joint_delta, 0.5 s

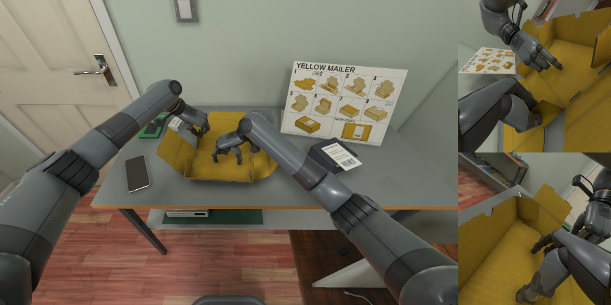R joints 42 22 -36 85 65 -73 -35, 594 10 18, 1 3 -100, 19 98 3, 52, tips 19 -5 123, 27 84 126, 6 44 74, -13 40 65. L joints 60 36 -44 63 92 -69 -74, 703 122 58, 26 -1 -96, 7 100 1, 3, tips 17 -35 124, 24 -53 125, 6 -55 125, -13 -40 67. Torso joints 621. Base. Head 0 47. Camera 125 -2 556, 69 0 -73, 0 -100 0

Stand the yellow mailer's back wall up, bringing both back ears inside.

R497492487478496509486499t498505501i501509500m500500500r500500500 L494509502518501497509497t501485495i499509496m500508496r500500498 T499 B500500500
